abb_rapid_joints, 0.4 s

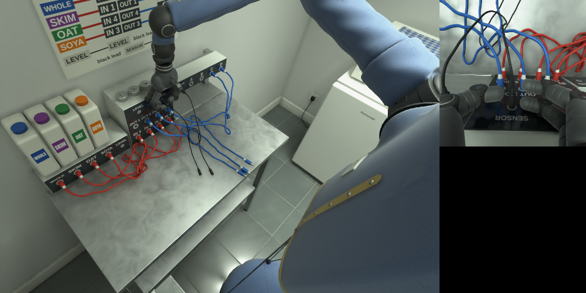R joints 104 29 -118 93 -67 9 72, 844 -168 168, 5 0 -100, 16 99 1, 25, tips 0 -25 159, 15 23 160, -15 23 160. Torso joints 799. Base. Camera 243 391 898, 31 -55 -77, -80 -59 10
MoveAbsJ [104.5,29.0,-118.1,92.8,-67.3,8.8,72.4], vmax, fine, tool0;
g_MoveTo 24.9;
Set_thumb [0.0,-24.7,158.9];
Set_index [15.2,22.6,160.0];
Set_middle [-15.2,22.8,160.1];
Set_torso [799.1];
Set_base [0.0,0.0,0.0];

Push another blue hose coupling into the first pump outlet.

MoveAbsJ [107.4,30.4,-118.0,97.6,-68.0,9.5,72.3], vmax, fine, tool0;
g_MoveTo 23.2;
Set_thumb [0.0,-23.6,158.4];
Set_index [15.2,21.6,160.0];
Set_middle [-15.2,22.2,159.8];
Set_base [-0.2,0.0,0.0];
